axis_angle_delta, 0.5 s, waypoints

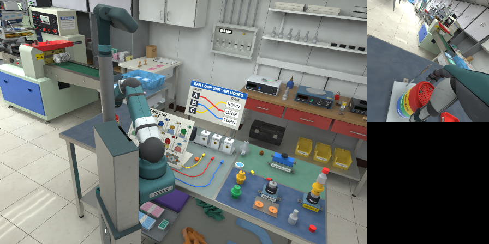R 129 719 984, 0 0 -100, 11 99 0, 86, tips 15 -4 125, 24 97 126, 6 97 126. Base. Camera -339 -770 1786, 52 72 -47, 84 -54 9

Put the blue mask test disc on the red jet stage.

position: 0.0 0.0 9.8; rotation: 0.32 -0.79 -0.53 0.1; gripper: 6.9; thumb: 0.0 1.3 0.0; index: 0.0 -0.7 0.0; middle: 0.0 -0.7 0.0
base: 0.0 0.0 0.0
